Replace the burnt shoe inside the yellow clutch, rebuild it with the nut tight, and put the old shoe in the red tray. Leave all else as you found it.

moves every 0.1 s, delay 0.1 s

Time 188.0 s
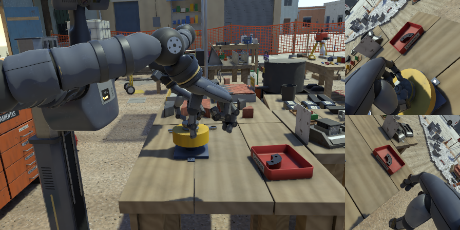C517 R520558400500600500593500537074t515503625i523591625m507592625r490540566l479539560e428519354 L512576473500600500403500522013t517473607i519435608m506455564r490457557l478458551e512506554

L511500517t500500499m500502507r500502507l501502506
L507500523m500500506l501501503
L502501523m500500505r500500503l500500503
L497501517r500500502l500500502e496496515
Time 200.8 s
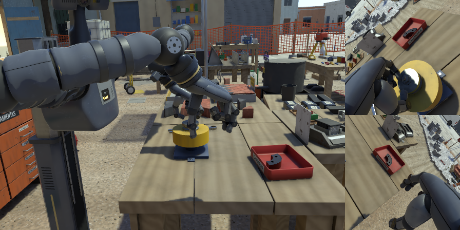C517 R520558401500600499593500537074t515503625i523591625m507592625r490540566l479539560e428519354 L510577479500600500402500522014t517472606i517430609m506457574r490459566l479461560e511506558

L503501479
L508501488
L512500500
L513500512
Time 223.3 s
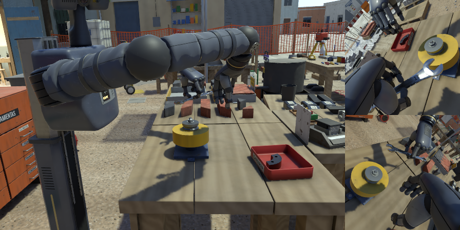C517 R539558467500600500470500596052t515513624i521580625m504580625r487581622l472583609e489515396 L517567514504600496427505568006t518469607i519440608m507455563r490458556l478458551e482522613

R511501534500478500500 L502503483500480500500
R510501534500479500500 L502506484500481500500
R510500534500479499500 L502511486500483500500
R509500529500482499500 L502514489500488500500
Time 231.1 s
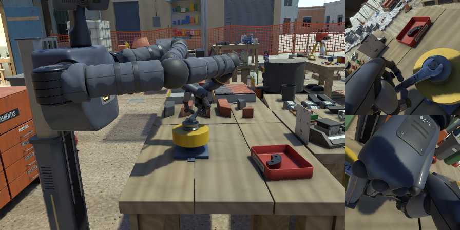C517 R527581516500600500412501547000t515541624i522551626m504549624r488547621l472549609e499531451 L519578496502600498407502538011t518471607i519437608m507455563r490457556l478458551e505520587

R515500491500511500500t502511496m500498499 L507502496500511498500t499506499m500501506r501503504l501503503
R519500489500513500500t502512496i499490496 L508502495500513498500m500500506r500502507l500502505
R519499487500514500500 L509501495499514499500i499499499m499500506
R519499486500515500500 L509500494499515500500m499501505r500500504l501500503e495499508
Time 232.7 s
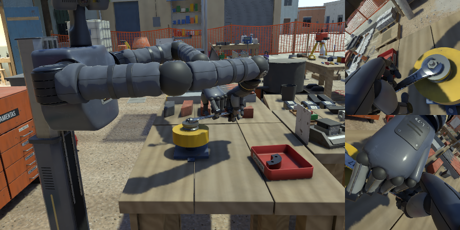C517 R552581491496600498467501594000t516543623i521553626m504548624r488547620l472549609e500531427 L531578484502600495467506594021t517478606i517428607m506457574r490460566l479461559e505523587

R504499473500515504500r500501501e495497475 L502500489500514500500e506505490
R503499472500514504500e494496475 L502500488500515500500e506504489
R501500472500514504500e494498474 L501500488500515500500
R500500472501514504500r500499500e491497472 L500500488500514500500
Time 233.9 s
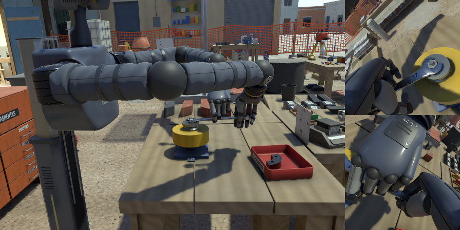C517 R553581474486599501507500600000t516543623i521554627m504548624r488546621l472549609e495529407 L532578476499600495506505600021t517478606i517428607m506457574r490460566l479461559e511529577

hold
hold
L498499496
hold
hold
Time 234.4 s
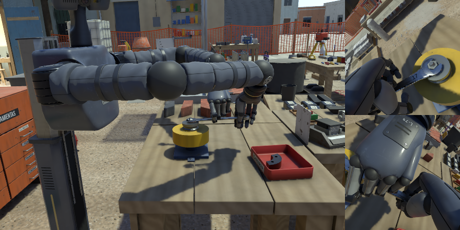C517 R553581474486599500507500600000t516543623i521554627m504548624r488545621l472549609e495529407 L532578476499600495506505600021t517478606i517428607m506457574r490460566l479461559e511528577

hold
hold
R499499491501501500500 L499500497500502500500
R498499489501503500500t500507498 L499500496500503500500
R498500487501503499500 L499500495500504500500
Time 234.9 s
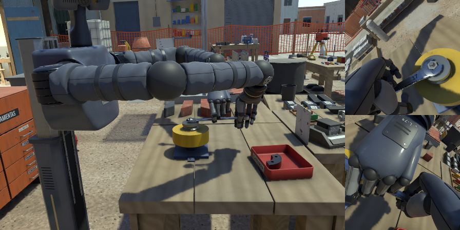C517 R553581474486599501508500600000t516543623i521554627m504548624r488545621l472549609e495529406 L532578476499600494508506600021t517478606i517428607m506457574r490460566l479461559e511529576

R498499487501503499500 L499499495500504499500
R498499487501503500500 L499499495500504499500
R497500488501503500500 L499500495500504500500
R497500488501504500500 L499500496501504500500
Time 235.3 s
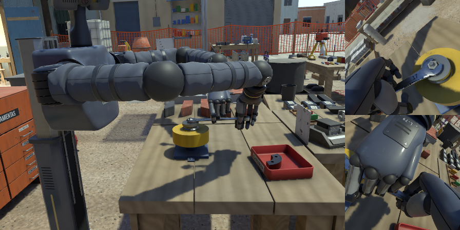C517 R553581471486599502514500599000t516543624i521554627m504548624r488545621l472549609e494528403 L532578474499600494514506599021t517478606i517428607m506457574r490460566l479461559e512530575

R497499487501504500500 L498500496501504500500
R497499487501503500500t500506498 L498499495500503500500
R497500487501503500500 L498499495500503500500
R497500487501503500500i499484494 L498499495500504500500
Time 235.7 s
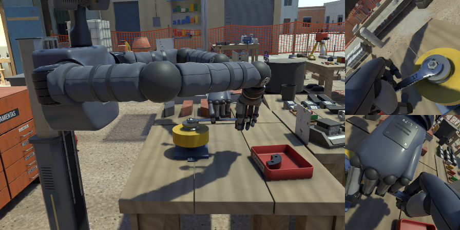C517 R552581469486599503520500598000t516543624i521554627m504548624r488545621l472549609e492528399 L532578473499600494520506598021t517478606i517428607m506457574r490460566l479461559e512531573

R496499487501503499500 L498500495500504500500
R496500487501504499500 L499500495501504500500
R496500487501504500500 L499500495501504500500
R496499488501503500500 L498499495500504500500
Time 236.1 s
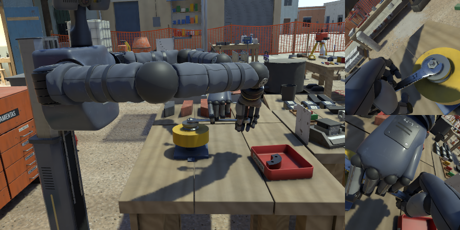C517 R552581467487599504526500597000t516543624i522554627m504548624r488545621l472549609e490528396 L532578472498600495525505597021t517478606i517428607m506457574r490460566l479461559e513532571

R495499488501503500500 L497499496500503500500
R495499487501503499500 L498499496500503499500
R495499487501503499500 L498500495500504499500
R495499487501503500500 L497500494500504500500
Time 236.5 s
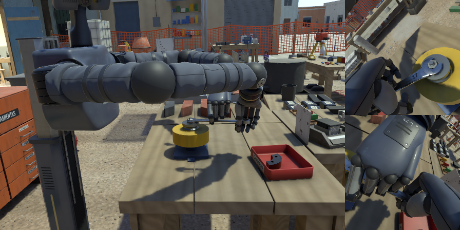C517 R551581464487599504532500595000t516543624i522554627m504548624r488545621l472549609e488527392 L531578471498600494531506595021t517478606i517428607m506457574r490460566l479461559e514533569

R495500487501503500500e494496491 L497499495501504500500
R494500488501503499500 L498499496501504500500
R494499488501503499500t501511495i498487495 L498499495500503500500
R494499487501503500500 L497500495500503500500
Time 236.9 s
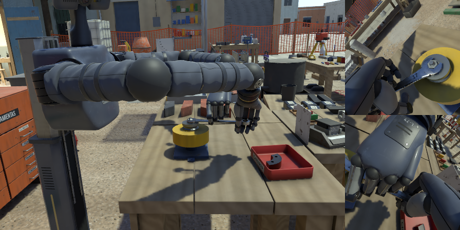C517 R550581462488599505537500593000t516544623i521554627m504548624r488545621l472549609e486525389 L531578470498600495536506593021t517478606i517428607m506457574r490460566l479461559e514533566

R493500487501503500500 L497499495500504500500
R493500487501503500500 L497499495500504499500
R493499488501503499500 L497499495501504499500
R493499488501504499500 L497499495501504500500
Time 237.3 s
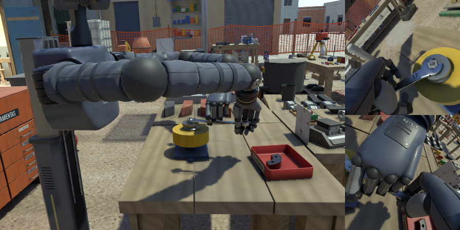C517 R549581460487599506541500591000t516544623i520555627m504548624r488545621l472549609e485525387 L531578469498600495541506591021t517478606i517428607m506457574r490460566l479461559e515534565

R493499488501504500500 L497499495500503500500
R493500488501503500500 L497499496500503500500
R493500488501503499500 L497499496500504500500
R492499488501503499500 L497499495500504500500
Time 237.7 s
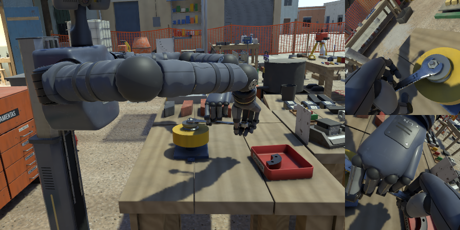C517 R548581458488599507547500588000t516545623i520555627m504548624r488545621l472549609e482524384 L530578468497600495546506589021t517478606i517428607m506457574r490460566l479461559e515534563

R492499488501503499500 L497500495501504500500
R492500488501503500500 L496499495501504499500
R492500488501503500500 L496499495500504499500
R491499488501503499500 L497499496500503500500e501497495
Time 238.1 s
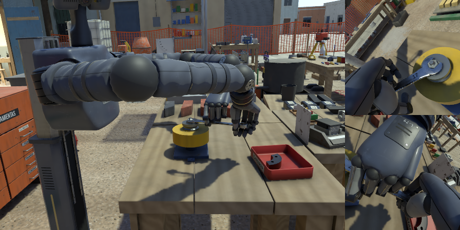C517 R547581456488599507552500586000t516545623i520555627m504548624r488545621l472549609e480523382 L530578467497600495552506586021t517478606i517428607m506457574r490460566l479461559e515535560

R491499488501503499500 L497499496500503500500
R491500488501503499500 L496499495500504500500
R491500488501503499500 L495499495501504500500
R490499489501503500500 L496499496501504499500
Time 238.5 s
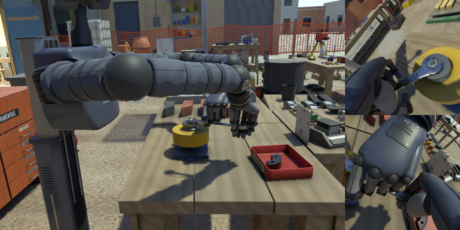C517 R546581454489599508556499583000t516545622i520556627m504548624r488545621l472549609e478522379 L529579466496600495556506582021t517478606i517428607m506457574r490460566l479461559e516534558

R490500488500503500500 L496499496500504499500
R498499497500500499500t500508497 L497499497500500500500
R499499498501499499500 L497498497
hold
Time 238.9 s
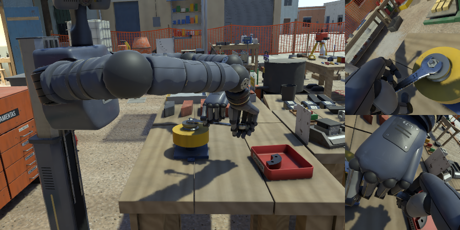C517 R546580454489599507558501581000t516545622i520555627m504548624r488545621l472549609e478521379 L529578465496600495558506581021t517478606i517428607m506457574r490460566l479461559e516535557

R496500495t501510496i500486495
Rt500509497
R496499495 L498499499
R497500496 L498498500500500499500t500499500
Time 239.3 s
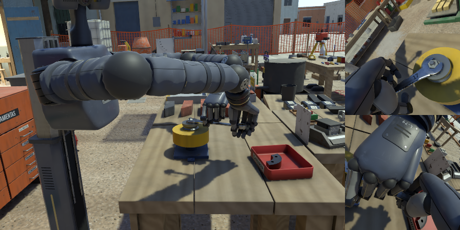C517 R546580454489599508559500581000t516545623i523555627m504548624r488545621l472549609e478521379 L529578465496600495558506581021t517478606i517428607m506457574r490460566l479461559e516535557

R498500498501497499500 L499497502500497497500t500497499i501503499m500500499
R499499500502494499500 L500496503499494497500t500498500i500501500m501500500
L499497501499496498500t500497500i500503500m500500499
R498500498501498500500t501511495 Lt500500501i500499501m500499500
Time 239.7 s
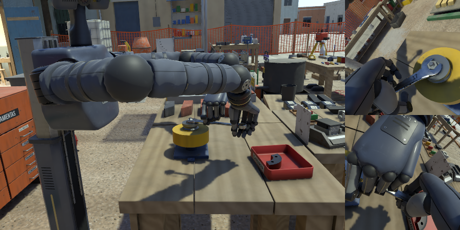C517 R546581454489599509555499583000t516544623i522554627m504548624r488545621l472549609e479523380 L529577467500600494554505584017t517476606i517430607m506457574r490460566l479461559e515534560

Lt500498499i501503499m500500499
Lt500501500i500501500m500500501
Lt500498499i500503499m500500499r500500499l500500499
Lt500500501i500499501m500500501r500500501l501500500
L499500500i500499501
Lm500500501r500500501l500500501
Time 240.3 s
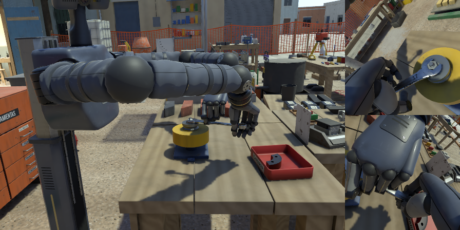C517 R547581454489599509555499583000t517544622i522554627m504548624r488545621l472549609e479523380 L529577467500600494554505584015t517474606i517432607m506457574r490460566l479461559e515534561

Lt500501500
hold
hold
R499501500500497500500 L500501499501498501500t500495500i500505500
R501503503500495500500 L501502499501498502500
